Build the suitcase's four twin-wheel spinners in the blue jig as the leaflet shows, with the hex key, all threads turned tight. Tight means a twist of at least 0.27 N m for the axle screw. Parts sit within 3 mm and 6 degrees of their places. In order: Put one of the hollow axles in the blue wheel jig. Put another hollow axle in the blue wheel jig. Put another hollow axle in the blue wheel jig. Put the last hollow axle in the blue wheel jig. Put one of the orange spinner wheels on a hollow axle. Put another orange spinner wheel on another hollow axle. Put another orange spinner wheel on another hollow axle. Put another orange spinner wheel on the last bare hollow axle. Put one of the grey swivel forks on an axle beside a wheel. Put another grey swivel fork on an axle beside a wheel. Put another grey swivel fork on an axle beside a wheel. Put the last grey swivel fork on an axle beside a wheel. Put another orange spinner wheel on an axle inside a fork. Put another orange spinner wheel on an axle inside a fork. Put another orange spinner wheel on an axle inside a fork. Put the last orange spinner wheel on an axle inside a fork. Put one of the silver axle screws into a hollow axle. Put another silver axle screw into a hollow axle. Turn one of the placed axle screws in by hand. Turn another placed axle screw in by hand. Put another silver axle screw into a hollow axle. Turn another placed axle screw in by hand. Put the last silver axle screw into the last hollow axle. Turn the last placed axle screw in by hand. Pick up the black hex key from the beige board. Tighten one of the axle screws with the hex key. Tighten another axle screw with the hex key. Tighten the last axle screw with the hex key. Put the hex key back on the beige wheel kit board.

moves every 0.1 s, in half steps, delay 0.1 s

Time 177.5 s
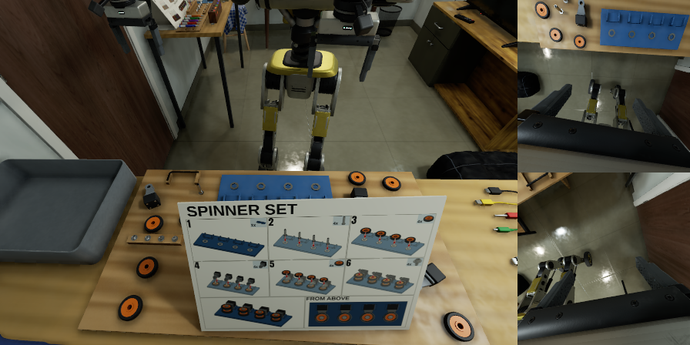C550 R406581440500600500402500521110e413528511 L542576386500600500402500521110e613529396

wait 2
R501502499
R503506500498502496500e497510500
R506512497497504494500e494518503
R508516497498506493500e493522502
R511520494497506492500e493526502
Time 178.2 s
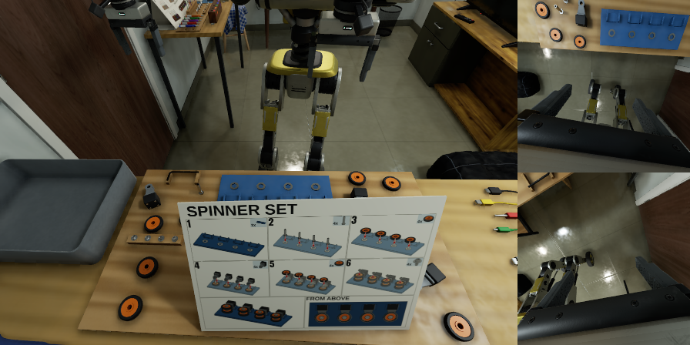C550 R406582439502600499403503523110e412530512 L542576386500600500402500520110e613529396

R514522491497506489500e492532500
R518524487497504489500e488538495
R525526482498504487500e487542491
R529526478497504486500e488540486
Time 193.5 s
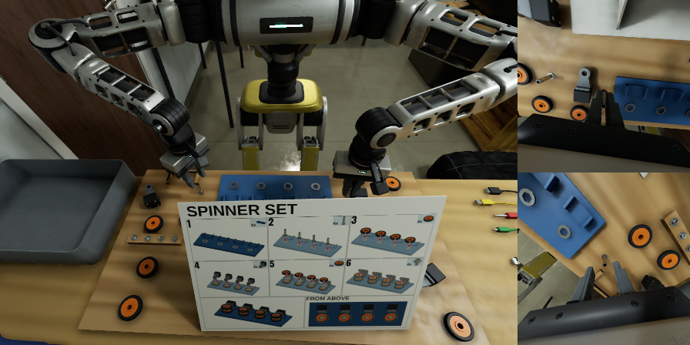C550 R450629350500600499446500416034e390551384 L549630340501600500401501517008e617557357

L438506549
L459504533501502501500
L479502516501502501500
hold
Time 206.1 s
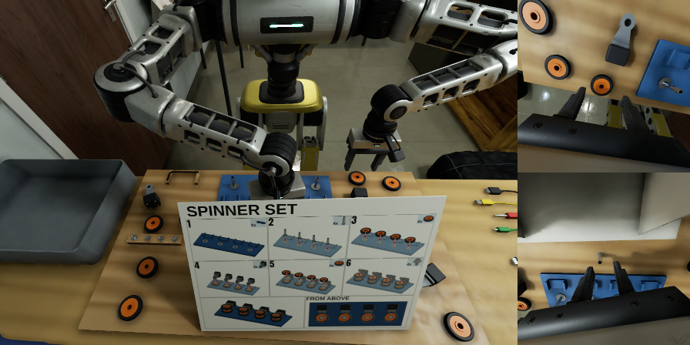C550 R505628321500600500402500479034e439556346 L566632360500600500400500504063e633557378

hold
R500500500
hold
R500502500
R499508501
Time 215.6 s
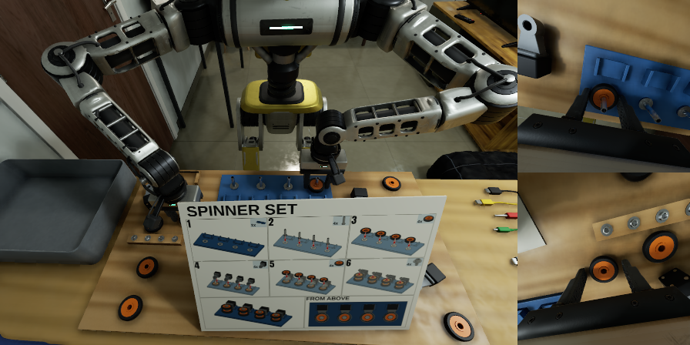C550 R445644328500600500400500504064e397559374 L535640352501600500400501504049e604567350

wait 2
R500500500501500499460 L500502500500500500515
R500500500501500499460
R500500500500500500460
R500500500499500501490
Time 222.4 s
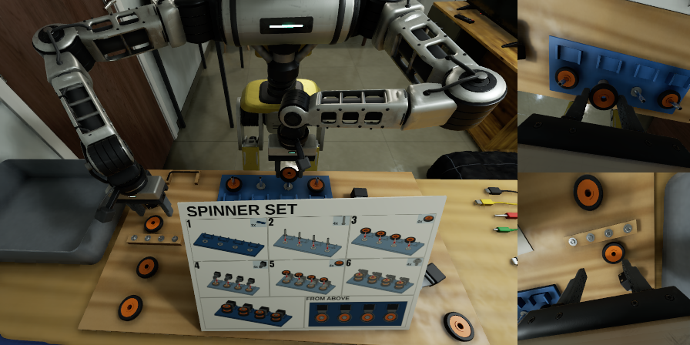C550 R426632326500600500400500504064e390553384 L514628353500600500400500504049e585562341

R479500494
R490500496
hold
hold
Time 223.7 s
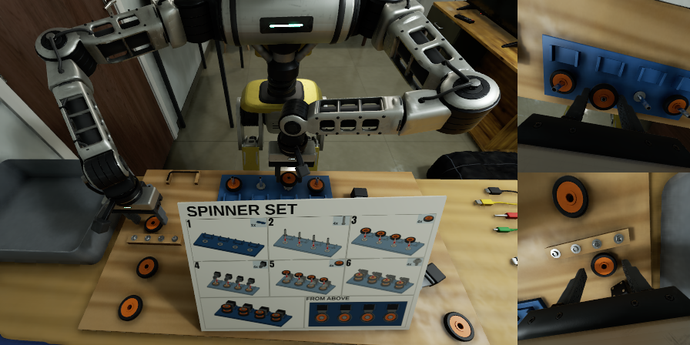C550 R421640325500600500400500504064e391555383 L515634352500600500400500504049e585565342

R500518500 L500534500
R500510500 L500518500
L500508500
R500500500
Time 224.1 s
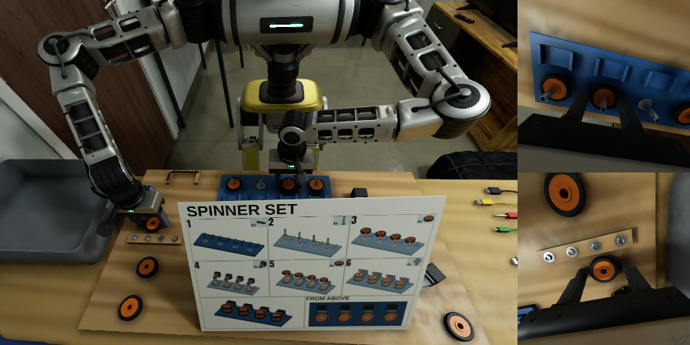C550 R421644325500600500400500504064e392557382 L515640352500600500400500504049e584569342

hold
hold
R500500500500500500460 L500500500501502501515
R500500500500500500460
R500500500500500500460 L500500500500500500500
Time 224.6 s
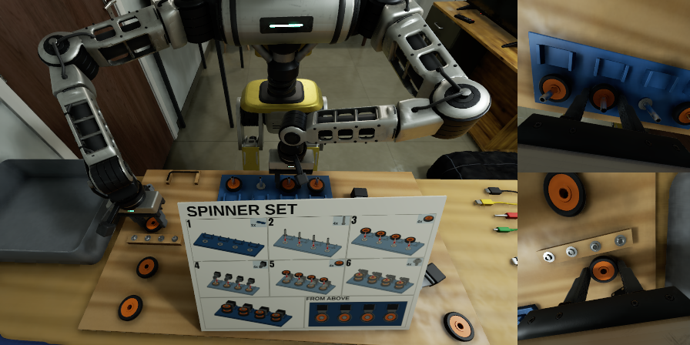C550 R421644325500600500400500504049e392557382 L515640352500600500400500505064e584569343

R500500500500500500490
R506498503500500500490
R517494505500500500490 L500498500
R537488513 L500492500
R563480523 L500484500
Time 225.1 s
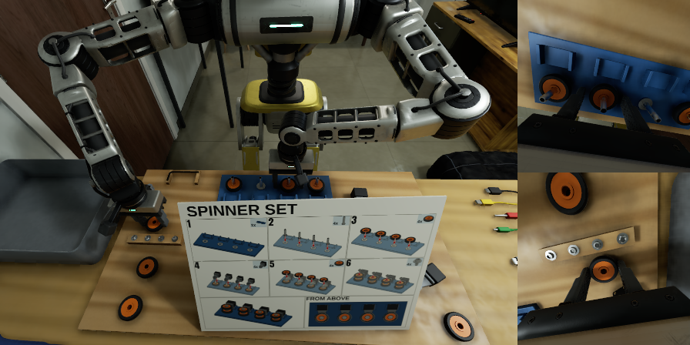C550 R423643325500600500400500504049e392557382 L515640352500600500400500504064e584569343

R585472532 L500474500
R601468539e512492478 L500466500
R611466542e520486464 L506460497
R615464544 L512458490
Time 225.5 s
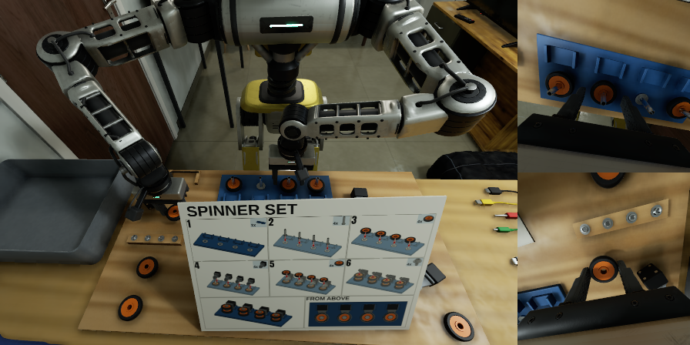C550 R439638332500600500400500504049e393556380 L515635352500600500400500504064e585566342

R614464545 L523464484
R615462544 L535472477
R615464544 L551486474501502499500e552478515
R613466542 L565496473e562478522
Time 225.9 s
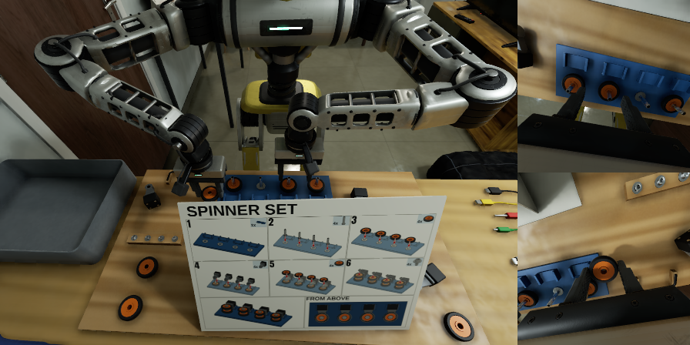C550 R464630341499600500400499504049e401554369 L519627349500600500400500504064e591562343

R608472543 L576502477500502500500e572488531
R599480540 L583506484500502500500e578494539
R579494530 L586508490500504500500
R555510521 L588508494
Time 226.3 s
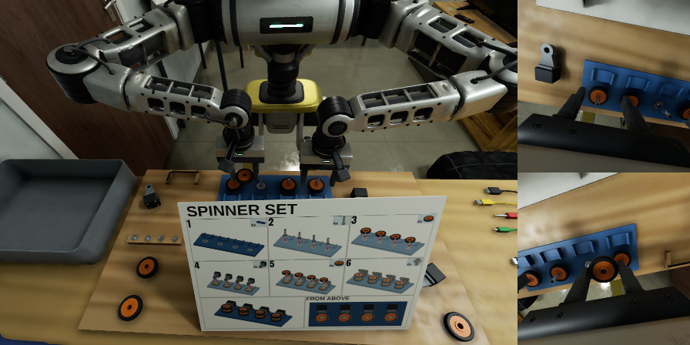C550 R484624349499600500400499504049e417552355 L533627345500600500400500506064e606559349

R532520513 L588508497500502500500
R514520505 L583508498500502500500
R503514500 L572506499
R499506499 L557506498
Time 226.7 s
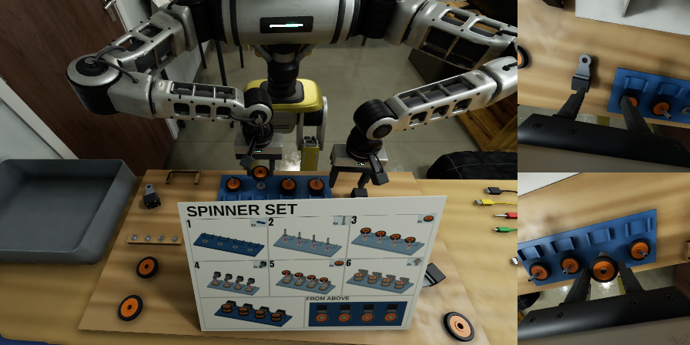C550 R495627353500600500400500504049e425555351 L553629343499600500400499508064e621557361

R499502499 L542504498499502499500
L528502499
L514500499
hold
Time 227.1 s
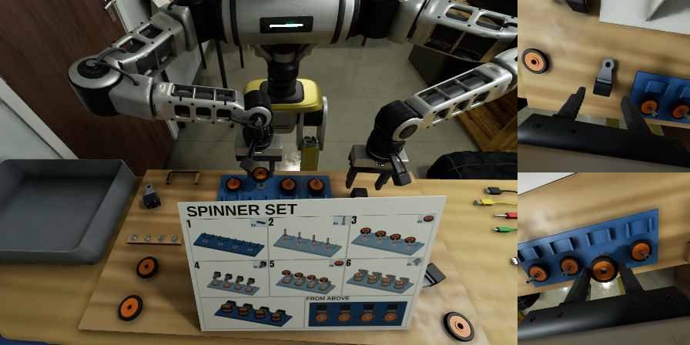C550 R495628353500600500400500504049e425556351 L563630343500600500400500509064e628557369

hold
hold
R500500500 L500504500500500500490
R500502500 L500508500
R500508500 L499516499
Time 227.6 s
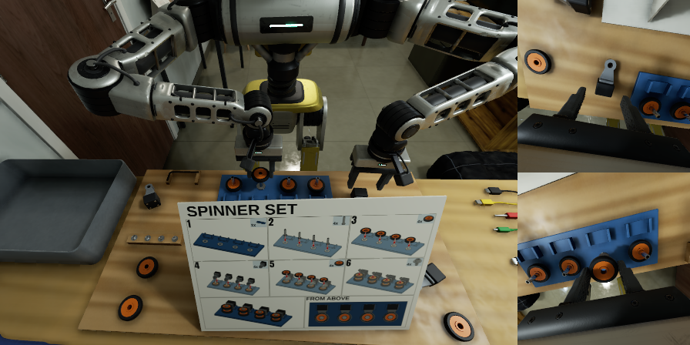C550 R495628353500600500400500504049e425556351 L564630343500600500400500509054e628557370

R499516501 L499524499
R499526501 L499530499501500499500
R501536501 L499534499
R500542500 L499532499
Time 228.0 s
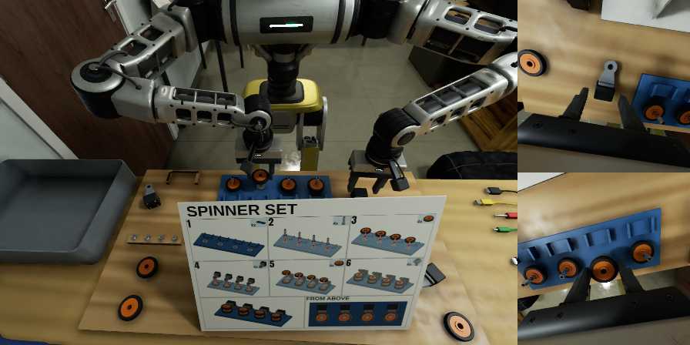C550 R495631353500600500400500504049e425558351 L563634343500600500400500509054e627559368

R500542500 L500526500
R500532500 L500516500
R500520500 L500508500
hold
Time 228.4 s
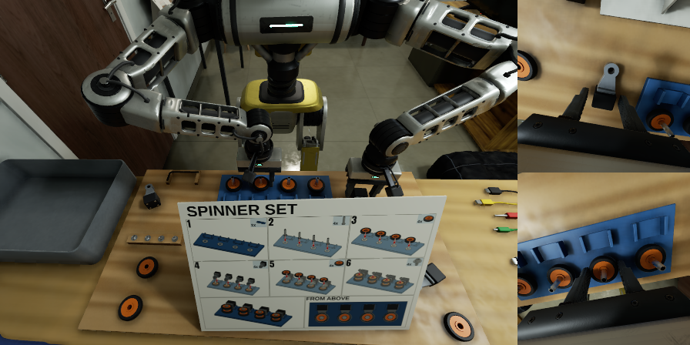C550 R495639353500600500400500504049e426563351 L563640343500600500400500509054e626561368

R500502500
hold
hold
R500502500500500500515 L501500501500500500460
L500500500500500500460
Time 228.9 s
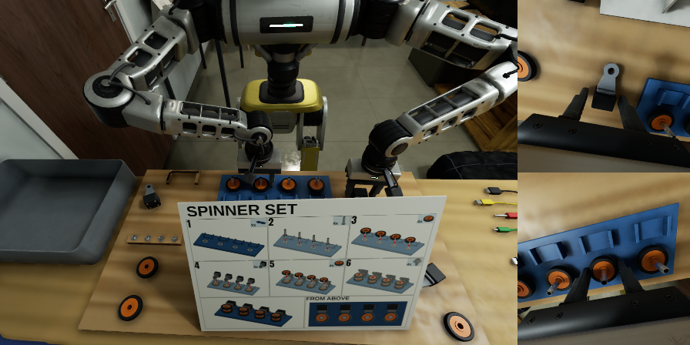C550 R495640353500600500400500504050e426563351 L563640343500600500400500509054e626561368

L500500500500500500460
L500500500500500500490
R500498500 L497500500500494500490
R500496500 L494498500500484500490
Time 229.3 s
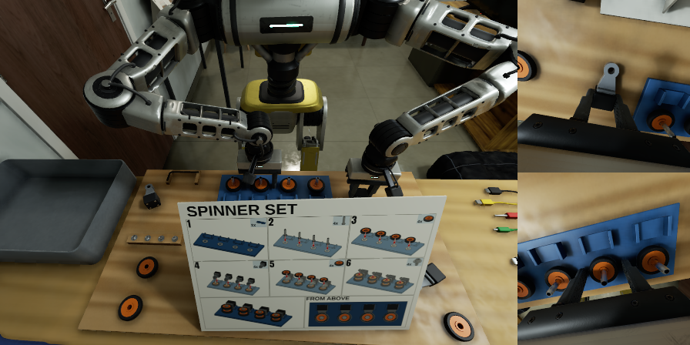C550 R495641353500600500400500504064e426563351 L563640343500600500400500509035e626561368

R500488500 L490494499500466500500e493496490
R500480500 L483488498500444500500
R500468500 L476484497500424500500
R500454500 L469482498499410501500
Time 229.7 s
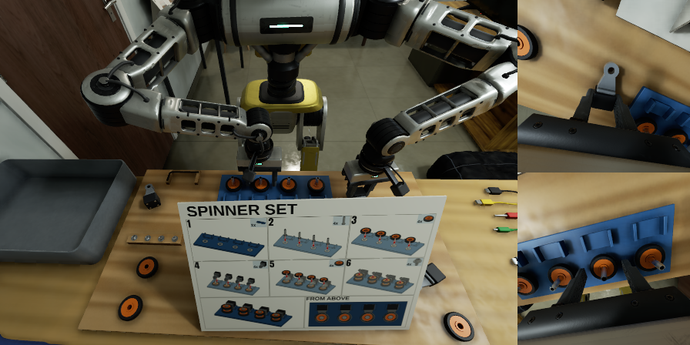C550 R495637353500600500400500504064e426562351 L560639342500600500403501477035e625561366

R496446499 L467482497499402501500
R490444499e483460503 L469482496500400500500
R477450498500496500500 L470482497500398500500
R460462493500492500500 L467480497500398500500e478504480
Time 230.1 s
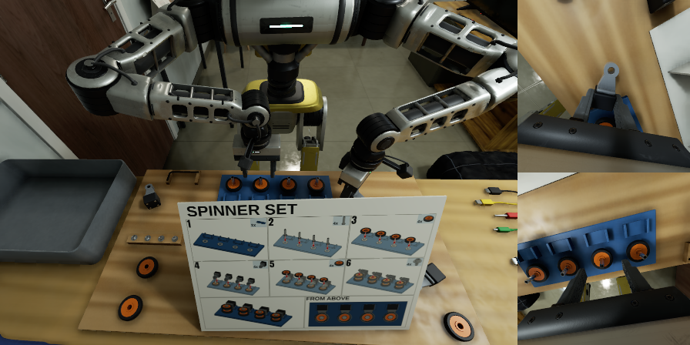C550 R493626353500600500400500504064e424556351 L554635342500600500441500419035e622563363

R439480492500490500500 L467480497500400500500e478504480
R422494490501486501500 L469482496500400500500e477508481
R410506488501484501500 L469484498500400500500e477508481
R405510485500484500500 L467482497499398501500
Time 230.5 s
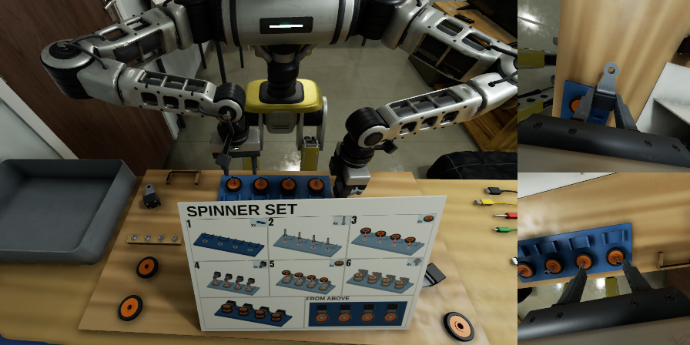C550 R479622351500600500400500495064e412551359 L547631341500600500511500401035e617565358

R400512487500484500500 L469480496500398500500
R399512485500482500500 L469480496500398500500
R400512484500482500500 L470482497500400500500
R400512487500482503500 L470484497500402500500
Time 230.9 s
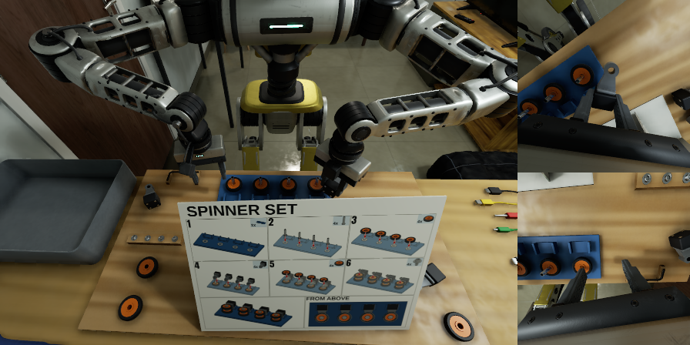C550 R458625348501600500402501482064e396551375 L540627340500600500576500435035e612567355

R400512487500484503500 L472490498500412500500
R402512485500484500500e467496568 L477500498500428500500
R402512485500482500500 L486506498500450500500
R405512485499482501500 L493510499500472500500
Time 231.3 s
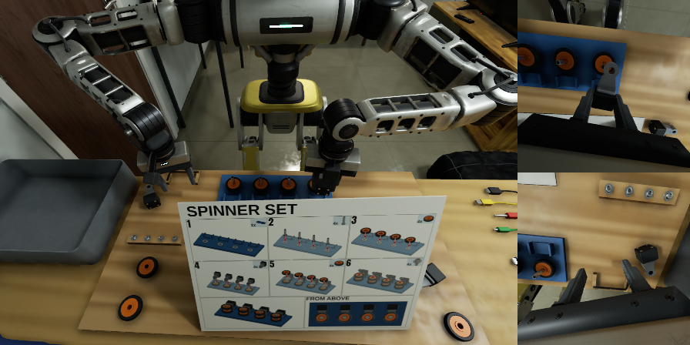C550 R437627345501600500405501470064e387552391 L535625340500600500599500488035e606570352

R415510489500484503500 L497510500500488500500
R429508491500488500500
R447506492500492500500
R467504494499494501500 L500500500
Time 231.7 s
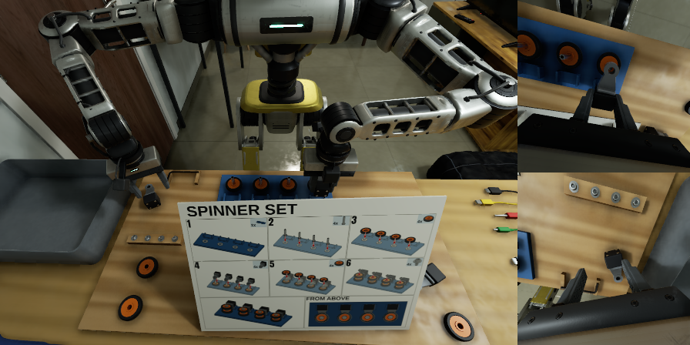C550 R420629343501600500408501461064e385552401 L534627340500600500600500497035e605571352

R481502496
hold
hold
hold
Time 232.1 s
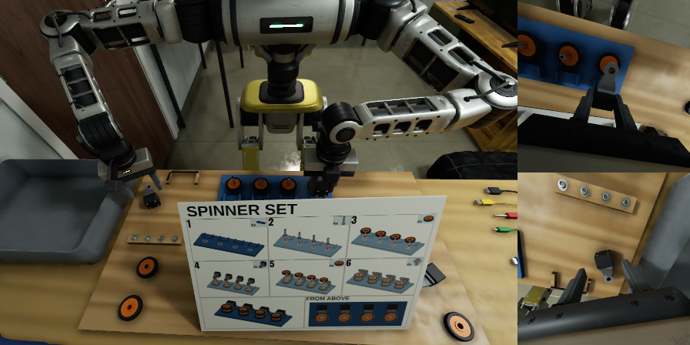C550 R416630342500600500409500459064e384552403 L534627340500600500600500497035e605571352

hold
L499502499
L499504499
L499508499
L499518499
L500528500
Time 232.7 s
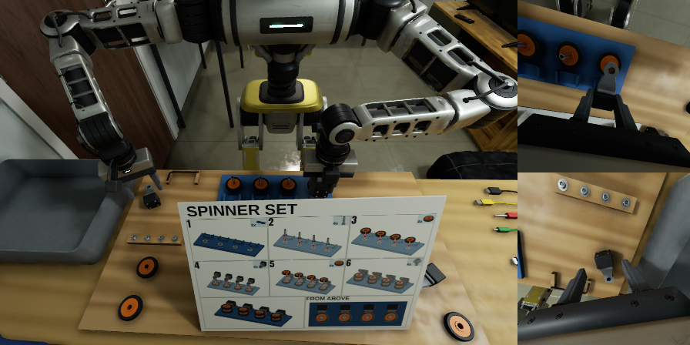C550 R417630342500600500409500459064e384552403 L534628339500600500600500497035e605571352

L500532500
L500532500
L500526500
L500516500499500501500
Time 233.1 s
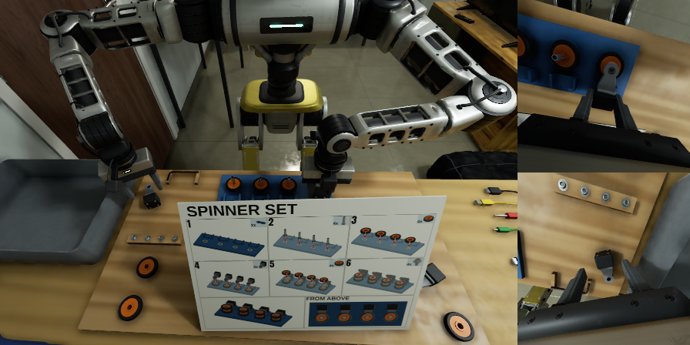C550 R417630342500600500409500459064e384552403 L534634339500600500600500496035e605574352

L500506500
hold
hold
L500502500500500500519
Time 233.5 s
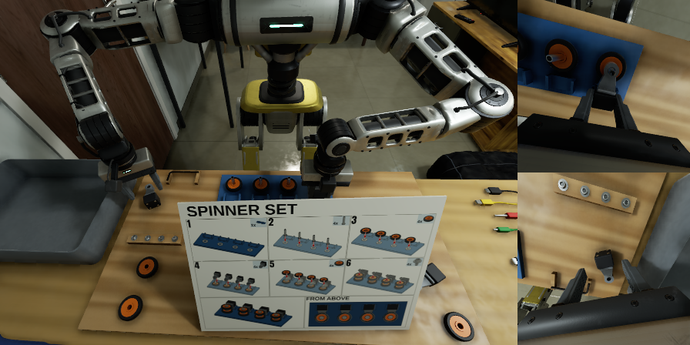C550 R417630342500600499409500459064e384552403 L534636339500600499600500496035e605575353

hold
hold
hold
L500498500
L500494500
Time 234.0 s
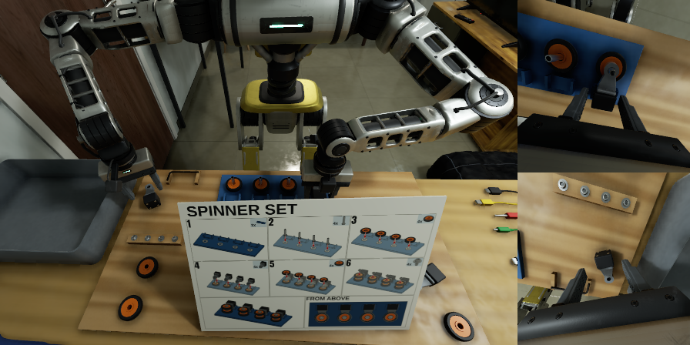C550 R417630342500600500409500459064e384552403 L534637339500600499600500496054e605575353

L501482499e504484496
L501466499
L507452498500496500500
L520446496500488500500
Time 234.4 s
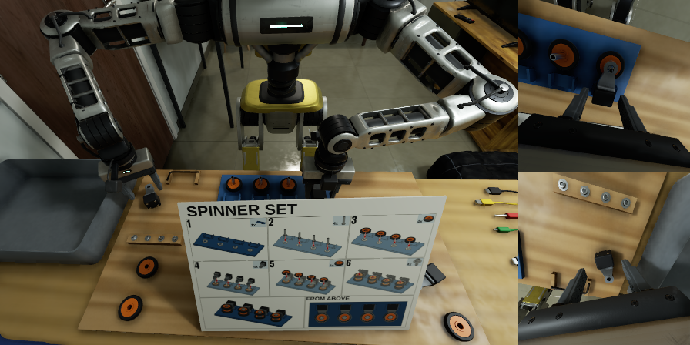C550 R417630342500600500409500459064e384552403 L534633339500600499600500496054e605573352

L542454493503472500500
L567470486503454500500
L593488482500440500500
L610504479500428500500
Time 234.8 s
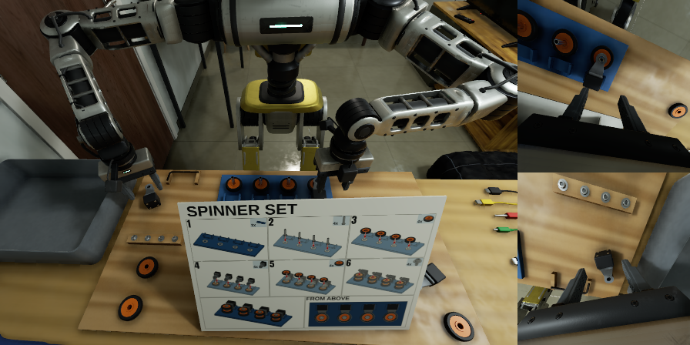C550 R417630342500600500409500459064e384552403 L543623338500600500599500516054e613568356

L619512477500422500500
L622512477501420499500
L616512471501420499500
L605512458500418500500
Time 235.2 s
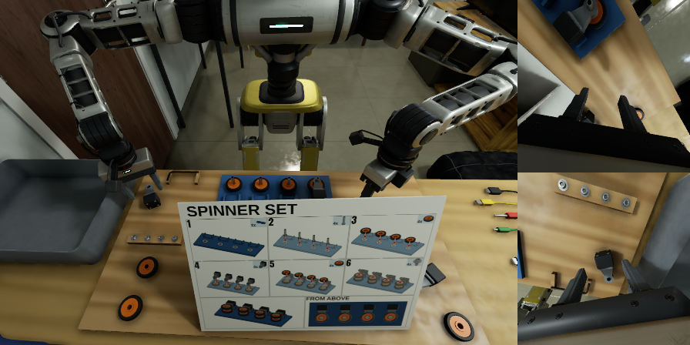C550 R417630342500600499409500459064e384552403 L567625333500600500575500566054e628565372

L585512440500418500500e512488517
L561512420500420500500
L539512399499422499500
L520512385500420497500
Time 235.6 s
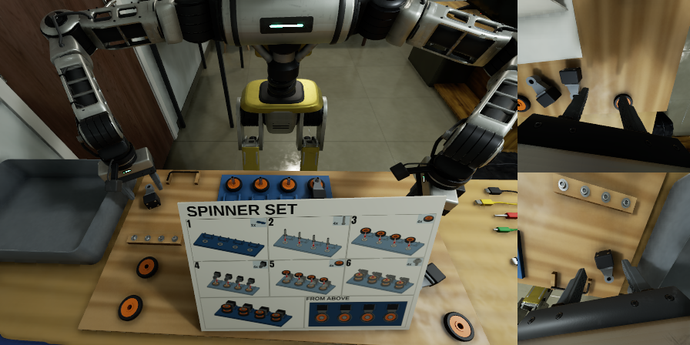C550 R417630342500600499409500459064e384552403 L586627321499600500524500597054e632563376

L511512385500424497500
L506510396499434499500
L505506421497450500500
L502504448499468499500
